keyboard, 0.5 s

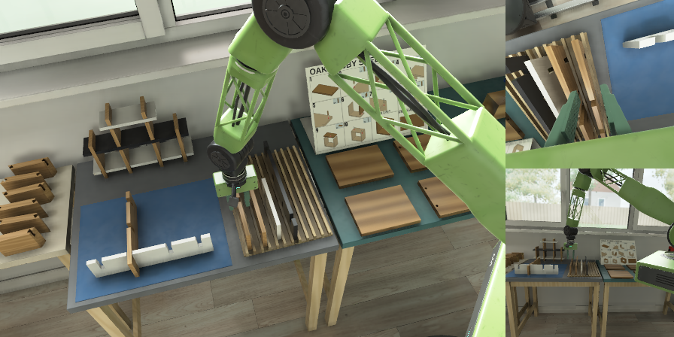R -103 975 691, 0 100 0, -97 0 -23, 36. Base. Camera 1099, -5 76 65, 100 7 0

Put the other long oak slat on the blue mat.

> d5 f10 w1
